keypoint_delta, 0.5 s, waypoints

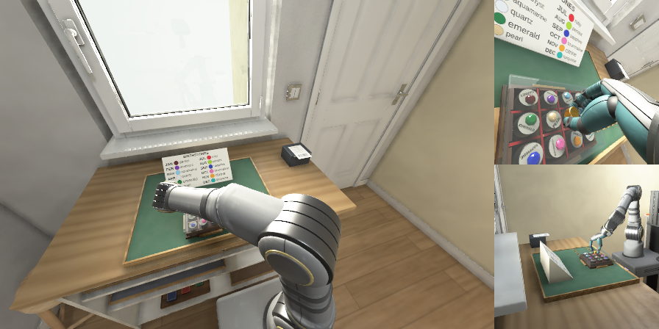R -146 493 363, 0 100 3, 49 -2 87, 12, tips 13 27 104, 18 53 105, 4 50 104. Base. Camera 569, 0 63 78, 100 0 0

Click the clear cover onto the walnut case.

R499496501507499508495500487t502519493i499487495m500495498 B500500500
